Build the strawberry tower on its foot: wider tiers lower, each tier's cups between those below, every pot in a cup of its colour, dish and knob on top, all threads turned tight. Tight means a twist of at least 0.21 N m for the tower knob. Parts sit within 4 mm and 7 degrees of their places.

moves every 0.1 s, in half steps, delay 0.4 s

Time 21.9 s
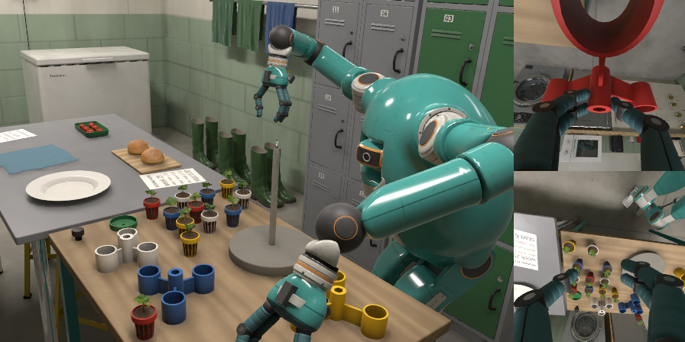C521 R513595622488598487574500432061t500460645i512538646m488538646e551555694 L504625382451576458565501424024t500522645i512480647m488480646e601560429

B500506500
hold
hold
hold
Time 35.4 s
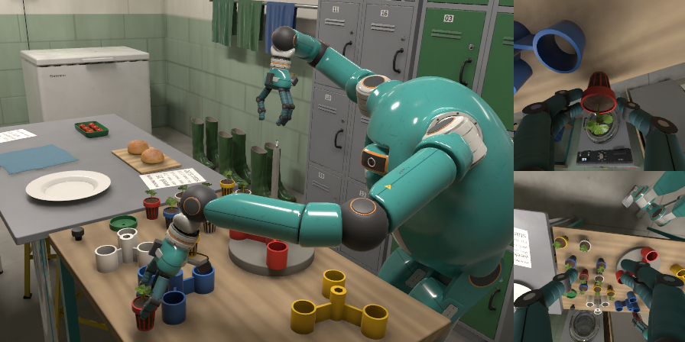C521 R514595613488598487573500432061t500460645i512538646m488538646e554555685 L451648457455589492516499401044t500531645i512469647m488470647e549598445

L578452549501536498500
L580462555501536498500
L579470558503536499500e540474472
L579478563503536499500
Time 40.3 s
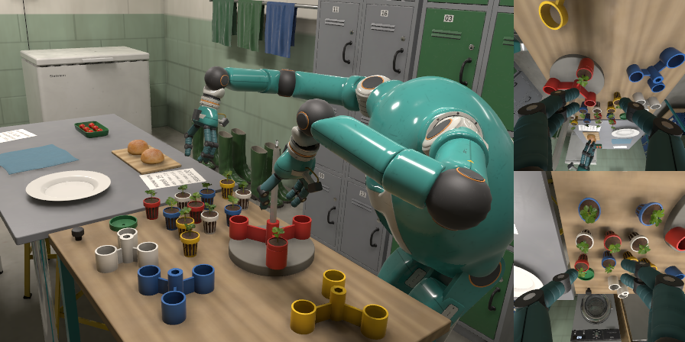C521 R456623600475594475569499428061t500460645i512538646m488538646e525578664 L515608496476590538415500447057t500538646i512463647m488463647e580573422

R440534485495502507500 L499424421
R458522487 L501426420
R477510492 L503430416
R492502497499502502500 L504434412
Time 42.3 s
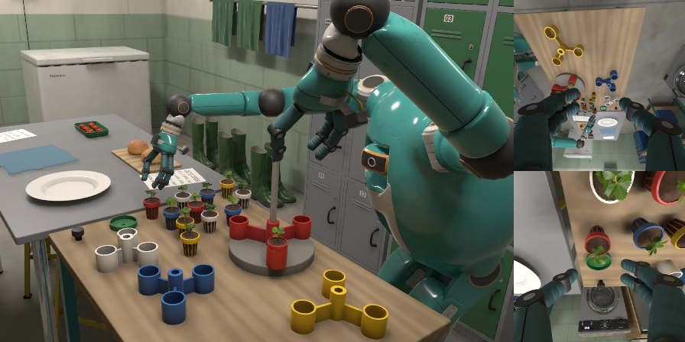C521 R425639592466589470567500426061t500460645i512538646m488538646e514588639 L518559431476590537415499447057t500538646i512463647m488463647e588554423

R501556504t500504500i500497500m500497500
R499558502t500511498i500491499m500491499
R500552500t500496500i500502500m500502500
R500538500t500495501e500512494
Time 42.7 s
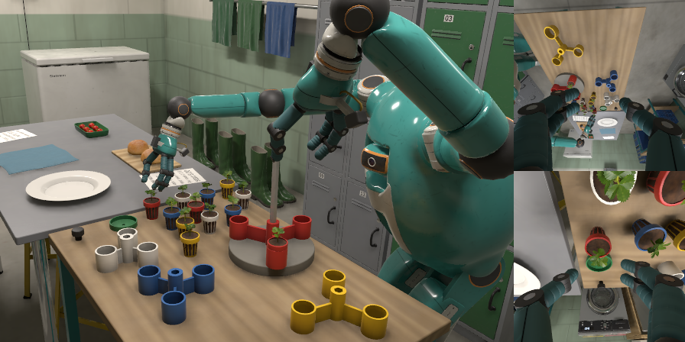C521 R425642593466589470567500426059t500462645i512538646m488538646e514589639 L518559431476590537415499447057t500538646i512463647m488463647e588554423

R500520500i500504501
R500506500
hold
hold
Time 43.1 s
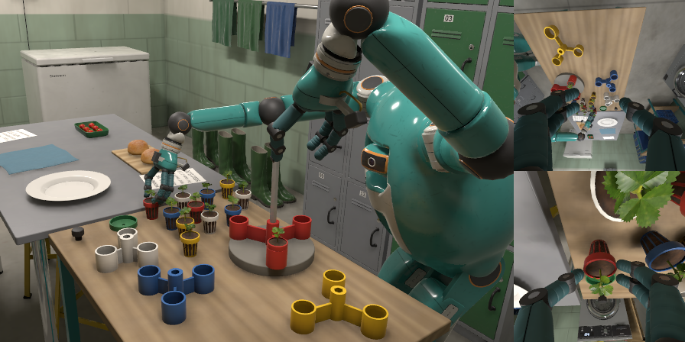C521 R425654593466589470567500426052t500465645i512534646m488534646e515595637 L518559431476590537415499447057t500538646i512463647m488463647e588554423

Rt500504500i500496500m500496501
Rt500505500i500495500
Rt500505500i500495500m500495500
Rt500505500i500495500m500495500
Rt500505500i500495500m500494500
Rt500501500i500499500m500499500
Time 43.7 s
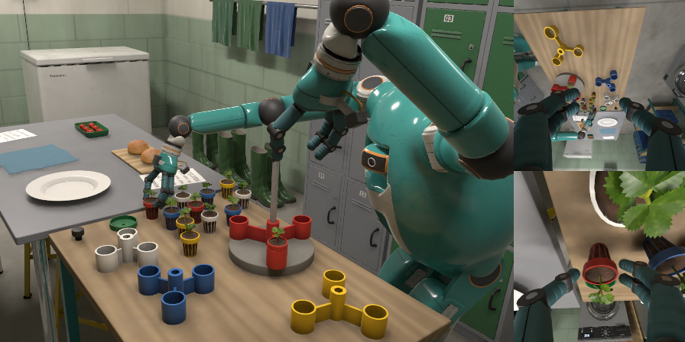C521 R425655593466589470567500426055t500464646i512535647m488536646e515595637 L518559431476590537415499447057t500538646i512463647m488463647e588554423

Rt500504499i500497499m500497499
Rt500508498i500495499m500495499
R500498500t500510497i500493498m500493498
R500482500
R504462499500498500500t500510498i500493499m500492499
R518444496500490500500m500492499
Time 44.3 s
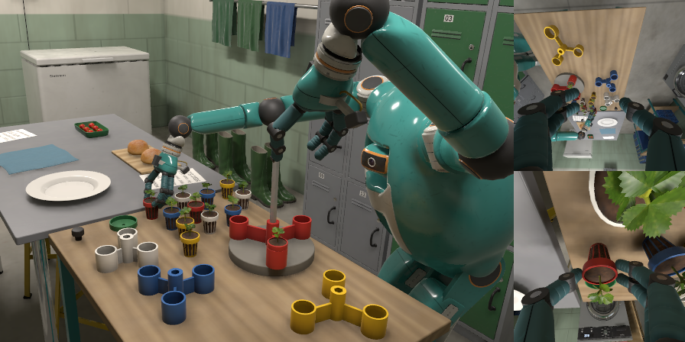C521 R425655593466589470567500426046t500468646i512530647m488531647e515595637 L518559431476590537415499447057t500538646i512463647m488463647e588554423

R537434492500484500500
R553426487499480502500
R566426483500478500500
R572430477498478499500e516468549
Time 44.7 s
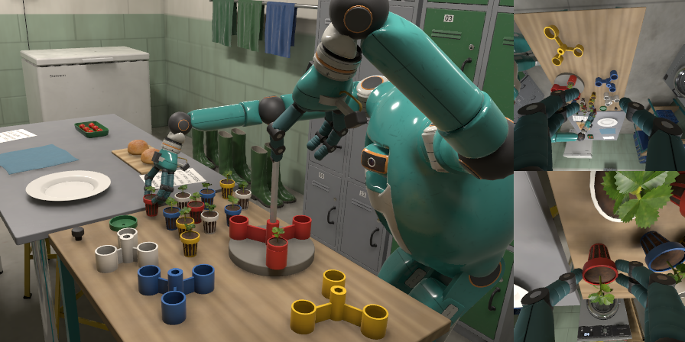C521 R426650593467589469568500427044t500469645i512530647m488531647e515593640 L518559431476590537415499447057t500538646i512463647m488463647e588554423

R576438472498476499500
R580448467500476500500
R582454462501476498500
R584466456501478498500
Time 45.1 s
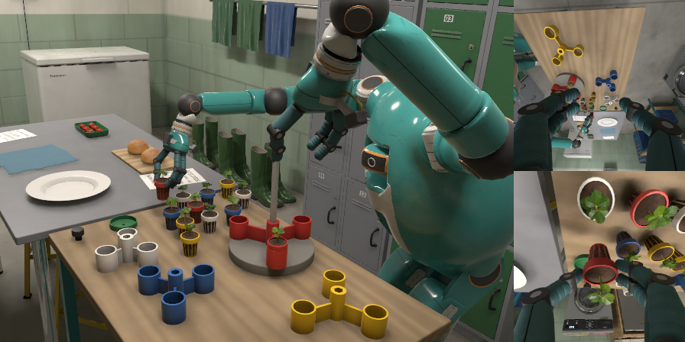C521 R437636590470589466577501436044t500470645i512530647m488531647e518588649 L518559431476590537415499447057t500538646i512463647m488463647e588554423

R586478450498478499500
R586494446498476499500
R582504443500476500500e499502497
R579518439501478498500e492504487
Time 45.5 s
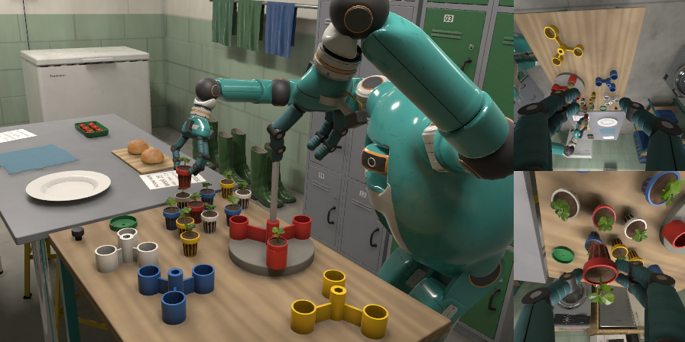C521 R455624583477589461587501451044t500470645i512530647m488531647e521583657 L518559431476590537415499447057t500538646i512463647m488463647e588554423

R574528437501478498500
R564534440498478499500
R554534445498482499500
R539530457500486500500
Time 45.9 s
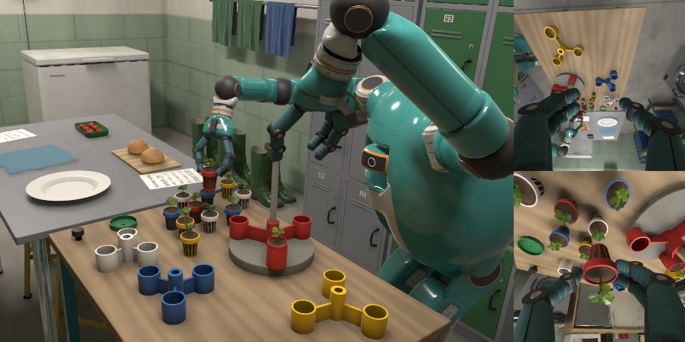C521 R476623570485589457595501468044t500470645i512530647m488531647e521583658 L518559431476590537415499447057t500538646i512463647m488463647e588554423

R528522470500490500500
R514510484500494500500
R504502495
hold
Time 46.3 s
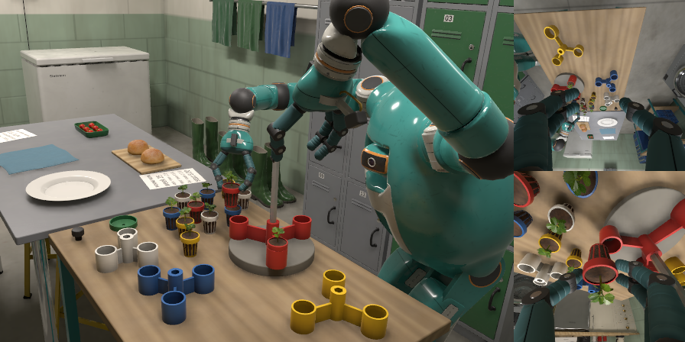C521 R489629559491589455598500481044t500470645i512530647m488531647e519587654 L518559431476590537415499447057t500538646i512463647m488463647e588554423

hold
R500500500
hold
hold
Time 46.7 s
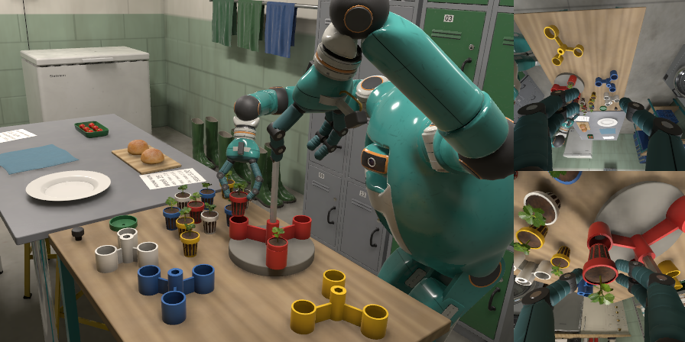C521 R492632554494589455599500486044t500470645i512530647m488531647e518589651 L518559431476590537415499447057t500538646i512463647m488463647e588554423

R502518501501500496500
R503538499504500495500
R503552499
R500556500
R498546499
R499534497
R499518497
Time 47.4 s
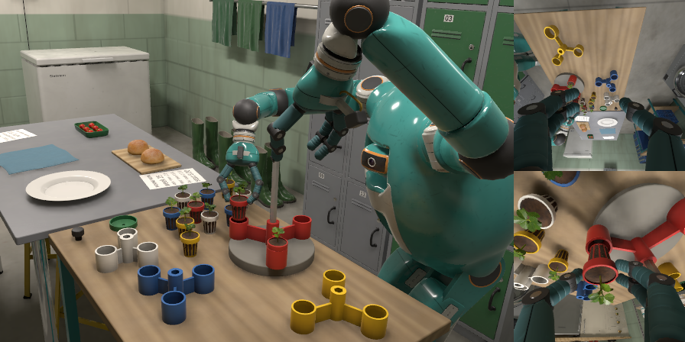C521 R493636554495590456599498486044t500470645i512530647m488531647e518591650 L518559431476590537415499447057t500538646i512463647m488463647e588554423

hold
hold
Rt500504499i500496499m500496499 L513496500t500503500i500498500m500497500
Rt500499500i500499500m500499500 L525490501
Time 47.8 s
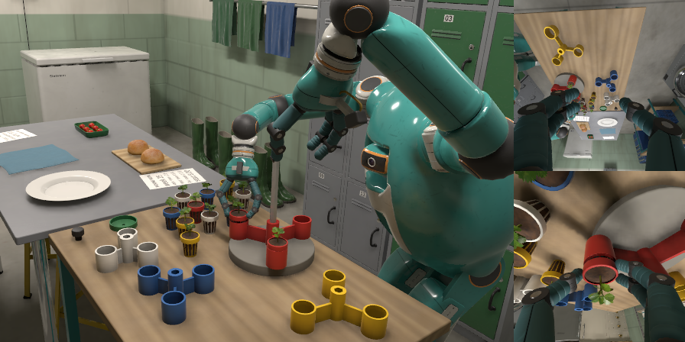C521 R493646554496590456599498486044t500470645i512530647m488531647e519596649 L518559431476590537415499447057t500538646i512463647m488463647e588554423

R500500500t500498500i500501500m500501500 L542490502t500502500i500498500m500498500
R500496500t500498500i500503500m500503500 L554496503
R500482500t500497500i500504500m500504500 L562502505
R499462502503500499500t500493500i500508500m500508500 L559508508503500499500
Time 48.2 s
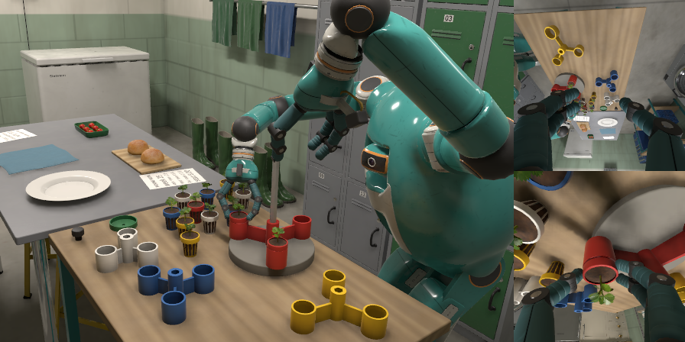C521 R493647554496590457599498486044t500470645i512530647m488531647e519597649 L519559431476590537415499447058t500538646i512463647m488463647e589554423

R494440511509500499500t500493500m500505500 L548508509
R484428522516500497500 L534508506
R466430541520498497500 L518504504
R450442556522498497500
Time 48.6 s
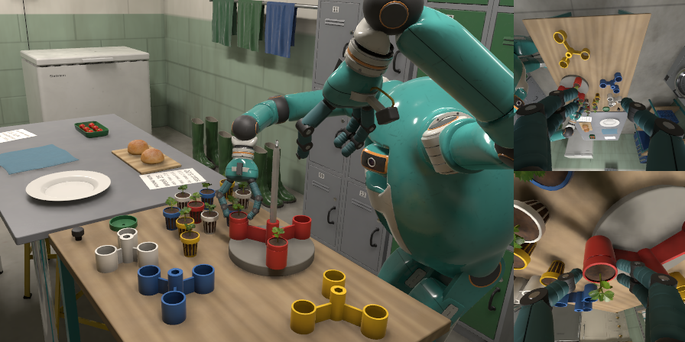C521 R493645554496590457599498486050t500467645i512533647m488534647e519596649 L530558431476590537415499447061t500540646i512462647m488461647e604549423

R437468569524500498500 L500500500
R431494573524500498500e496470494
R428518570522500497500e494482487 Le497506497
R427532565522500497500
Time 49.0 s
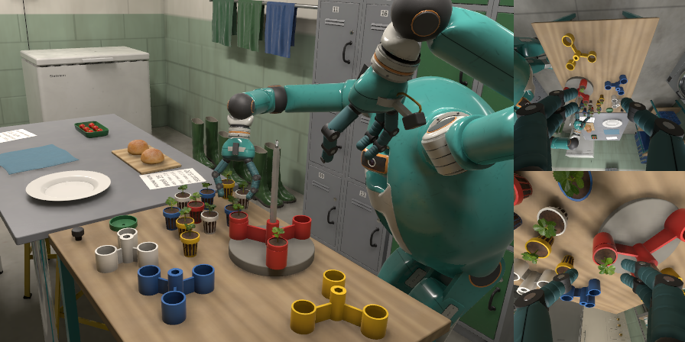C521 R489631559497594466599498486062t500460645i512539647m488539647e517586648 L538559433476590538415500447061t500540646i512462647m488461647e616542426

R435542557522500497500
R442538549520500499500
R455534537515500501500
R469524527510500502500
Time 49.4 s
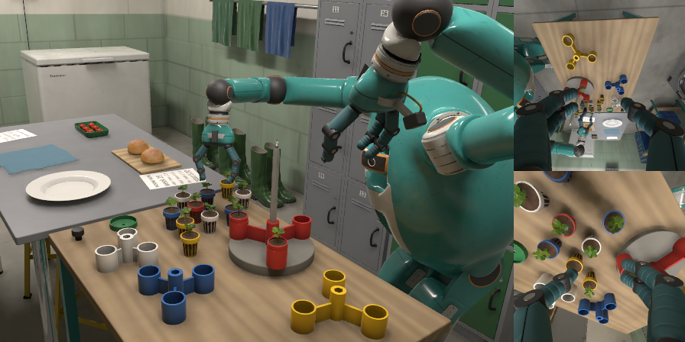C521 R474629575499599483599499486062t500460645i512539647m488539647e515579646 L538559433476590538415500447061t500540646i512462647m488461647e616543426

R484514515506500500500
hold
hold
hold
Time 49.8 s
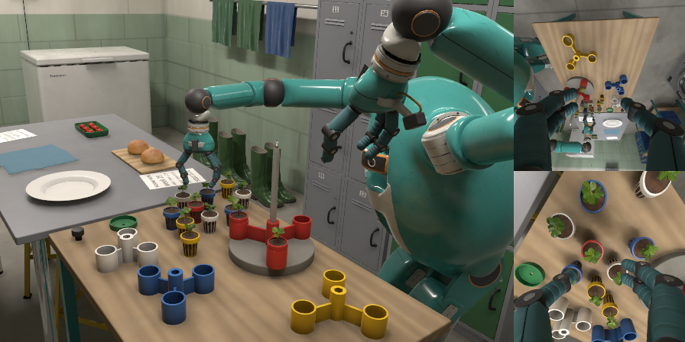C521 R461637586500600497599499486062t500460645i512539647m488539647e513581641 L538559433476590538415500447061t500540646i512462647m488461647e616543426

hold
R498522499t500503500i500497500m500497500
R498544499502500501500t500504500
R500560500t500503500
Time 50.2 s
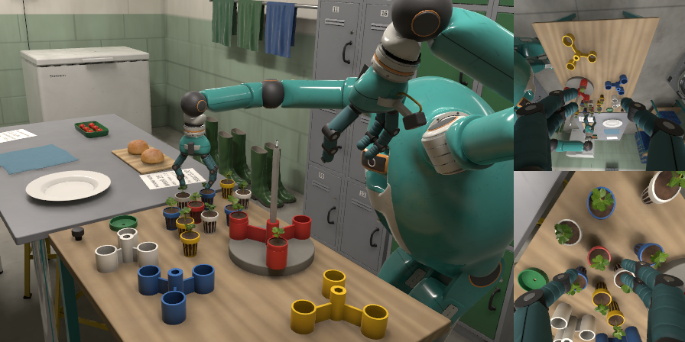C521 R459639588500600500599499486062t500460645i512539647m488539647e513581639 L538559433476590538415500447061t500540646i512462647m488461647e616543426

R498562499t500503500i500497500m500497500
R500554500t500499500i500499500m500500499
R501540498t500499500
R500522500t500499500m500501500 L500500500
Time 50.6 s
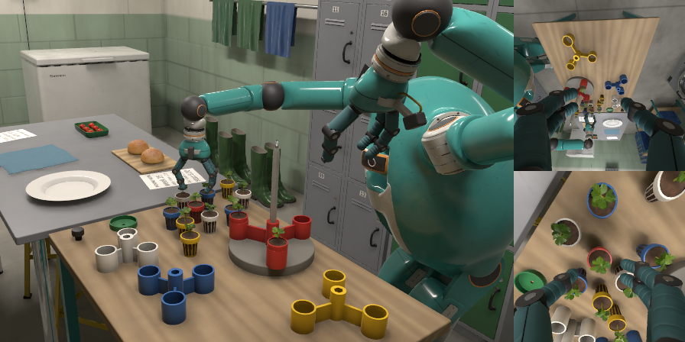C521 R459645588500600500599500486057t500463645i512537647m488537647e513585638 L538559433476590538415500447061t500540646i512462647m488461647e616543426

hold
hold
Rt500504500i500496500m500496500
Rt500505500i500495500m500495500
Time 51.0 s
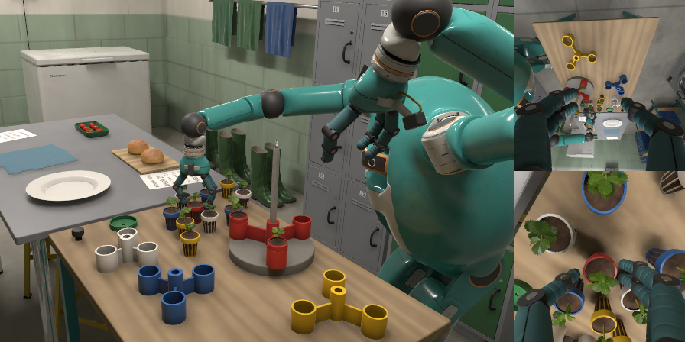C521 R459655588500600500599500486056t500463645i512536647m488536646e513589637 L538559433476590538415500447061t500540646i512462647m488461647e616543426

Rt500505500i500495500m500495500
Rt500505500i500495500m500495500
Rt500505500i500495500m500495500
Rt500501500i500499500m500499500
Rt500504499i500497499m500497499
Rt500507498i500495499m500495499
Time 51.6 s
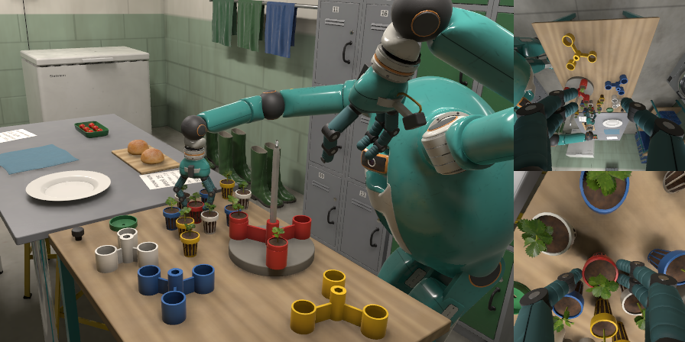C521 R459655588500600500599500486046t500468646i512531647m488531647e513590637 L538559433476590538415500447061t500540646i512462647m488461647e616543426

R500496500t500510497i500493498m500493498
R500480500t500509498
R503460499500498500500t500509498i500492498m500492498
R510438497500494500500m500493499e498464512
R520420492500492500500e500454517
R540414485500490500500
R561418479500490500500
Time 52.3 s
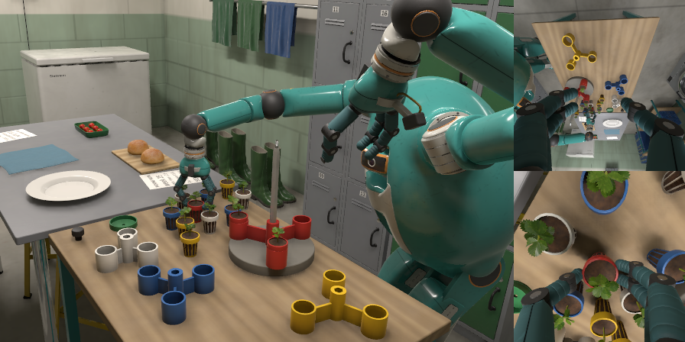C521 R459654588500600500599500486044t500469645i512530647m488530646e513589638 L538559433476590538415500447061t500540646i512462647m488461647e616543426

R577434475500490500500
R586446467500488500500
R594462464501488498500
R597474461499490497500e502486505
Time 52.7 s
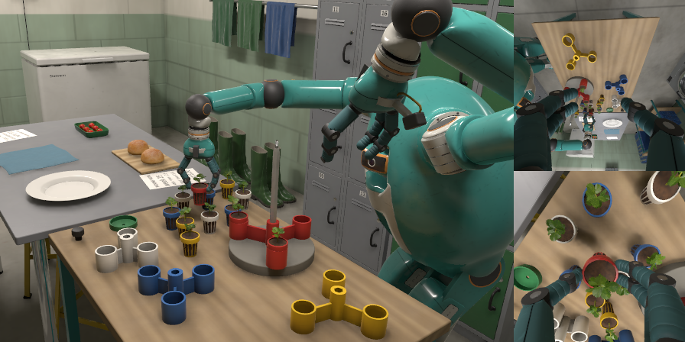C521 R463638586500600500600500492044t500469645i512530646m488530647e513581641 L538559433476590538415500447061t500540646i512462647m488461647e616543426

R600484460499490497500
R600492458500488500500
R600502458500488500500
R600506458501488498500
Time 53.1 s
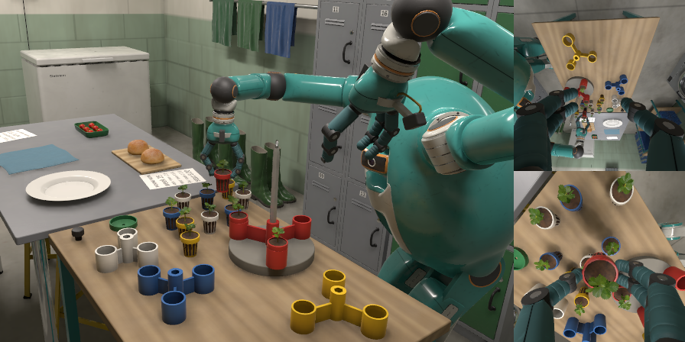C521 R482626580499600500600501500044t500469645i512530646m488530647e515576646 L538559433476590538415500447061t500540646i512462647m488461647e616543426

R599514457501488498500
R597520456499490497500
R589526460499490497500e487514453
R579528465500490500500
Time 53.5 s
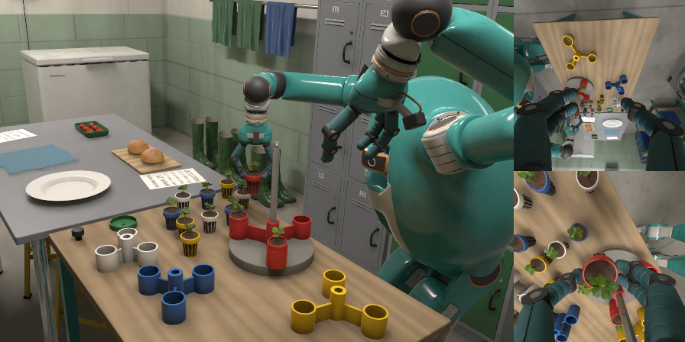C521 R504624571499600500600501509044t500469645i512530646m488530647e514575644 L538559433476590538415500447061t500540646i512462647m488461647e616543426

R561524473500492500500
R543518481
R522510491
R508504496
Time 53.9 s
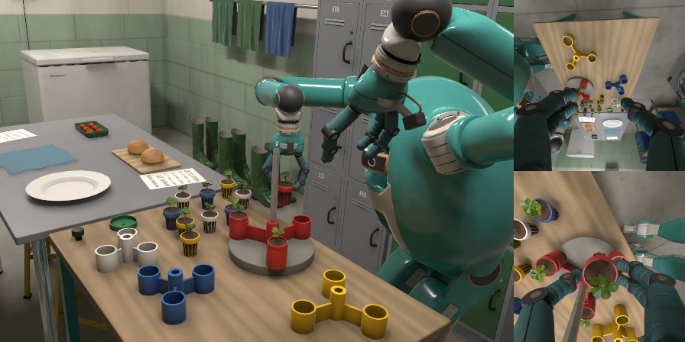C521 R528629561500600500598500518044t500469645i512530646m488530647e511579631 L538559433476590538415500447061t500540646i512462647m488461647e616543426

hold
hold
R498500499500498500500
hold
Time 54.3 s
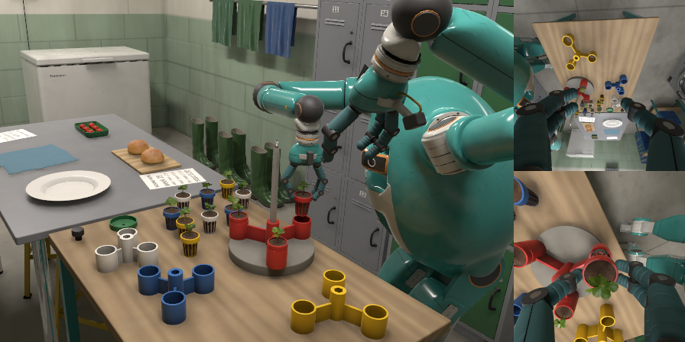C521 R536632557500600500598500520044t500469645i512530646m488530647e510581627 L538559433476590538415500447061t500540646i512462647m488461647e616543426

hold
hold
R502516501499500497500
R502536501499500496500
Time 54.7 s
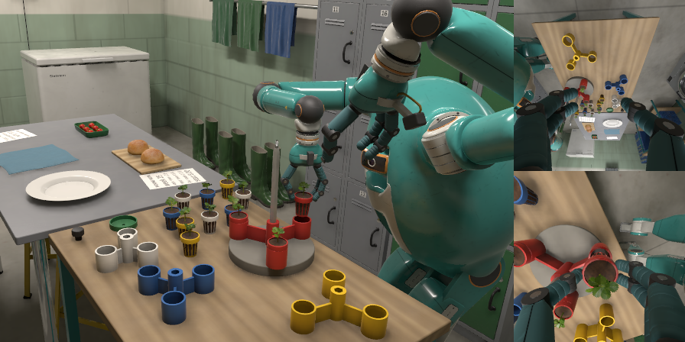C521 R535633557500600500598500521044t500469645i512530646m488530647e510581627 L538559433476590538415500447061t500540646i512462647m488461647e616543426

R500550500
R500552500
R500544500
R500532500
R500516500
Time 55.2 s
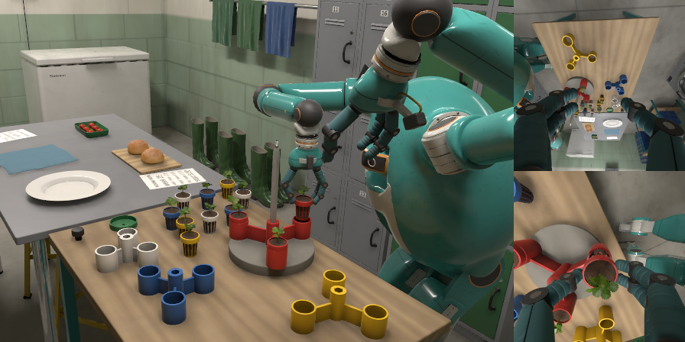C521 R536636557502600500598499521044t500469645i512530646m488530647e511584627 L538559433476590538415500447061t500540646i512462647m488461647e616543426

hold
R500500500
hold
R500500500t500507499i500495499m500494499 L502500501
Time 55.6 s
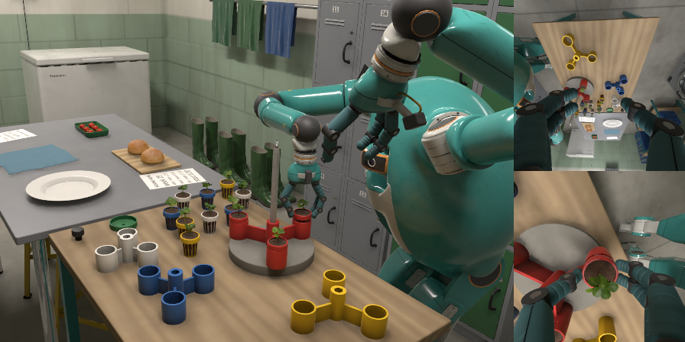C521 R536646557502600500598498521044t500469645i512530646m488530647e511590628 L538559433476590538415500447061t500540646i512462647m488461647e616543426

Rt500502500i500498500m500498500 L512496502
R500500500500502500500t500499500i500501500m500501500 L526490503
Rt500498500i500502500m500502500 L543488505
R500496500500500500500t500497500i500503500m500504500 L555492507
R501480498t500496500i500504500m500505500 L559500508
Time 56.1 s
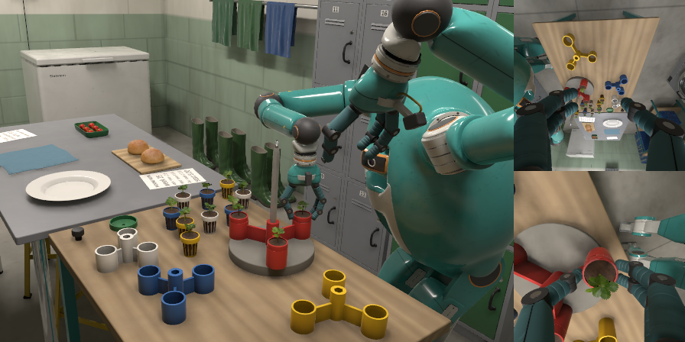C521 R536647557502600500598498521044t500469645i512530646m488530647e512590628 L538559433476590538415500447061t500540646i512462647m488461647e616543426

R503466492498500499500t500495500i500505500m500505500 L559508508
R512466468490504498500 L547510504
R520472439482506496500t500498500 L533508503
R526480416478508496500 L516506502
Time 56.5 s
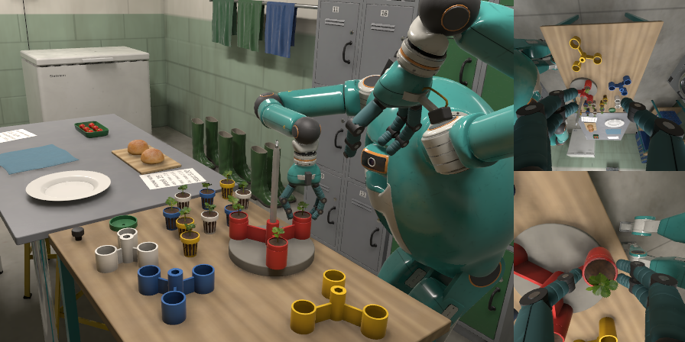C521 R536646557502600500598498521050t500466646i512532647m488533647e512590628 L548557434476590537415499447061t500540646i512462647m488461647e625539429

R528486406475510497500 L506502500
R525492401474510497500
R523494400474510497500
R523496402475510497500 L500500500
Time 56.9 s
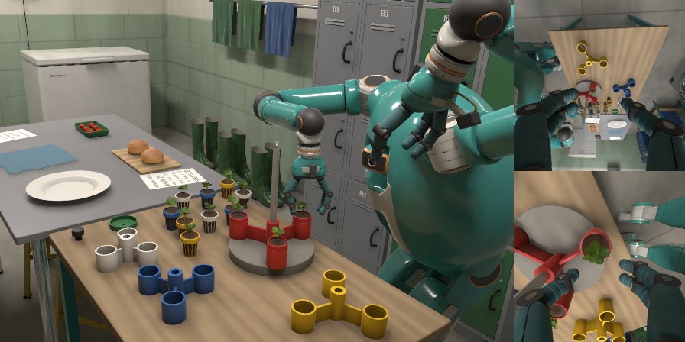C521 R539639548503599490598498518057t500462646i512536647m488537647e511588624 L557559436476590537415499447061t500540646i512462647m488461647e636538434

R521498401475510499500
R519502401473510499500
R517504400473510499500
R513506400472512501500
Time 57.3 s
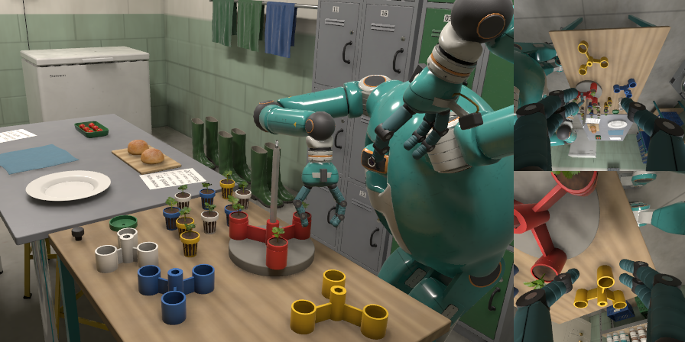C521 R545637523504595470600499510058t500462646i512537647m488537647e512593607 L558559436476590537415500447061t500540646i512462647m488461647e636537435

R510508402474512501500
R508510407476510502500
R505514417478508503500
R499516438482506502500
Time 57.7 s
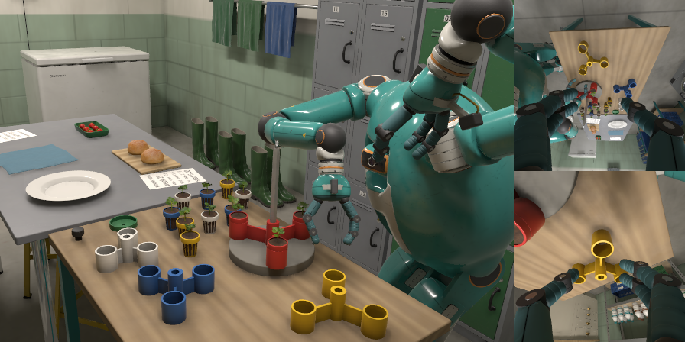C521 R548637503502589454600499503058t500462646i512537647m488537647e515598597 L558559436476590537415500447061t500540646i512462647m488461647e636537435

R496514458487504502500
R497508480
R498504493
hold
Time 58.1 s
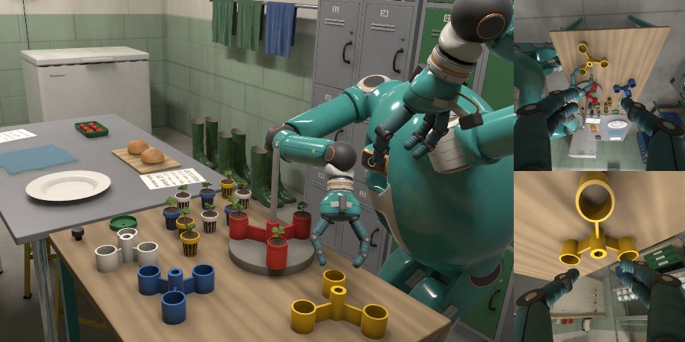C521 R550639483498579439600500496058t500462646i512537647m488537647e521604586 L558559436476590537415500447061t500540646i512462647m488461647e636537435

hold
hold
R497518501t500505500i500495500m500495500
R498536499
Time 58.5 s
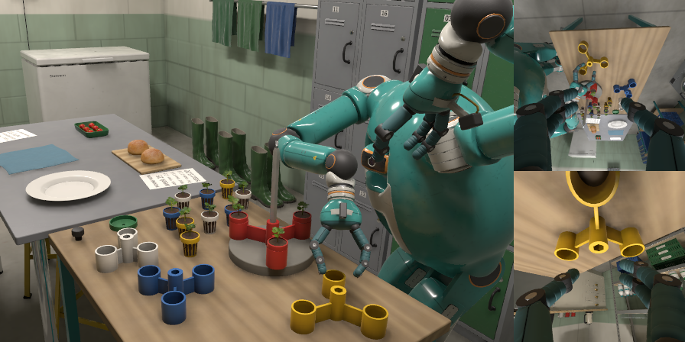C521 R549641479497577436600500495058t500462646i512537647m488537647e523606584 L558559436476590537415500447061t500540646i512462647m488461647e636537435

R498548499t500505500i500495500m500495500
R500550500498500499500t500505500i500495500m500495500
R500544500t500502500i500499500m500498500
R500534500t500506499i500496499m500496499
R500518500t500502500i500499500m500499500
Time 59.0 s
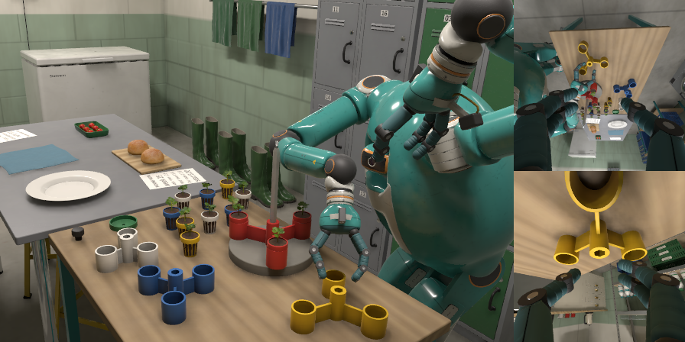C521 R549645479497577436600500495051t500465646i512534647m488534647e523608584 L558559436476590537415500447061t500540646i512462647m488461647e636537435

Rt500505499i500496499m500496499
Rt500499500i500499500m500499500
Rt500499500
Rt500503501i500497501m500497501
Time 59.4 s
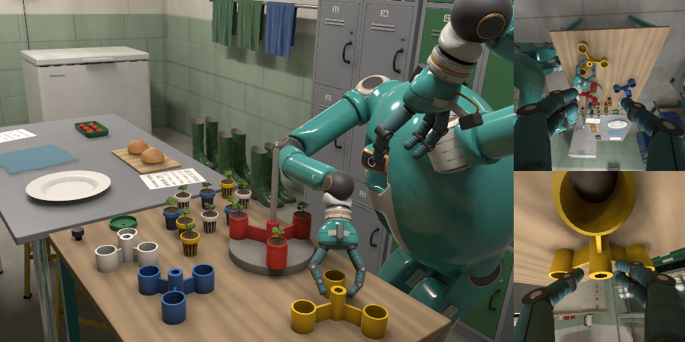C521 R549654479497576435600500495043t500470645i512530646m488530647e525613586 L558559436476590537415500447061t500540646i512462647m488461647e636537435

Ri500496500m500496500
Rt500505500i500496500m500495500
Rt500506500i500495500m500495500
Rt500506500m500495500
Rt500505500i500495500m500495500
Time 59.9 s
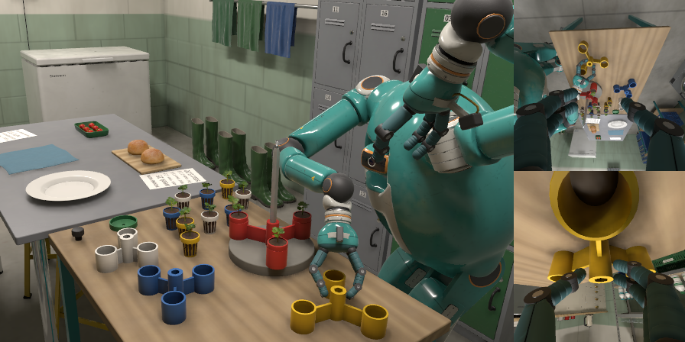C521 R549655479497576435600500495036t500473646i512527647m488527647e526614586 L558559436476590537415500447061t500540646i512462647m488461647e636537435

Rt500504498i500498499m500497499
Rt500510496i500493498m500492498
Rt500516493i500488496m500488496
Rt500517493i500487496m500486495
R500496500t500517493i500486496m500486495
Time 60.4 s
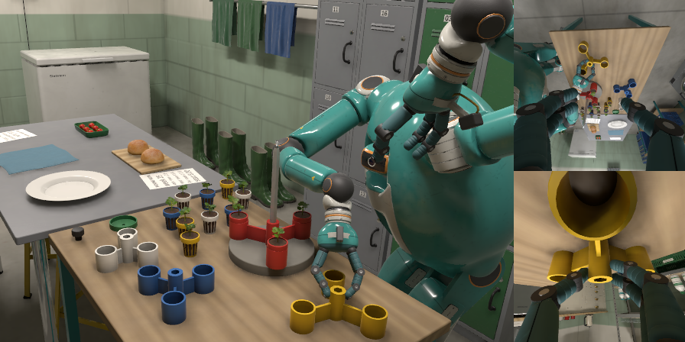C521 R549655479497576435600500495026t500479646i512522647m488522647e526613586 L558559436476590537415500447061t500540646i512462647m488461647e636537435

R502482501
R501462504i500487496
R500440517
R501422532500498500500
R501412543500496500500
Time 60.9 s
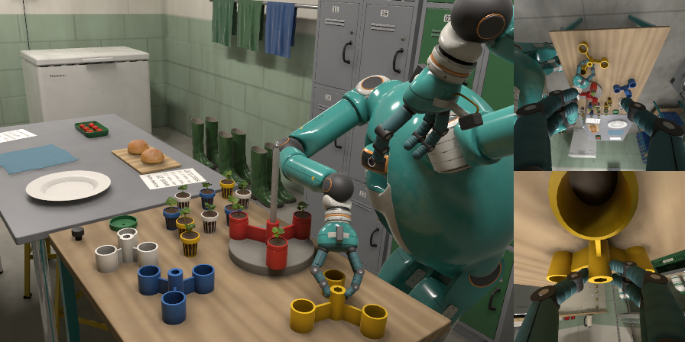C521 R549654479497576436600500495025t500480645i512521646m488522646e525613586 L558559436476590537415500447061t500540646i512462647m488461647e636537435

R499408549500496500500
R496406552500496500500
R495406556501496498500
R490408556501496498500
